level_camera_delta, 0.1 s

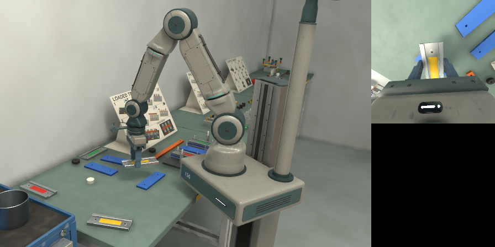R -159 597 1218, 0 100 0, -41 0 91, 52. Base. Camera 691, 2 33 94, 100 -7 0

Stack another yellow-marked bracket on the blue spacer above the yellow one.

R535492546500516500490 B500500500
